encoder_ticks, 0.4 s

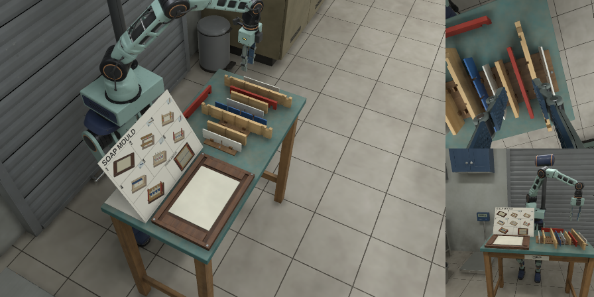R joints -30 38 37 85 -23 66 66, 339 447 208, -2 -1 -100, -10 100 -1, 47. Torso joints 389. Base. Camera 1171 -824 1395, -40 52 -76, 80 60 -1
1702,2481,2468,3019,1787,2795,2796,47,389,0,0,2048

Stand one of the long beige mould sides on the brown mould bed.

1664,2613,2440,2960,1719,2723,2798,27,389,0,0,2048
